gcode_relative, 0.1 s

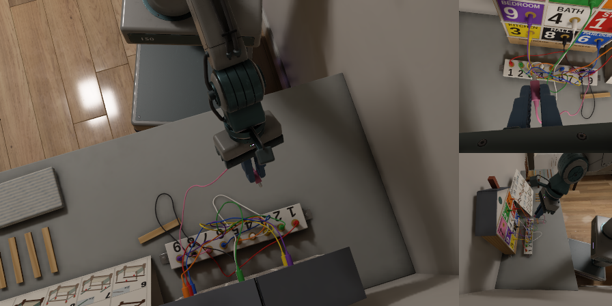R 556 203 336, 45 17 -87, 48 -87 8, 11. Camera 726 166 1309, -21 -1 -98, -3 100 -1

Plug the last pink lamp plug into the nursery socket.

G91 G1 X20.4 Y12.4 Z-8.4 A1.4 B-0.7 C-2.2 S0.0
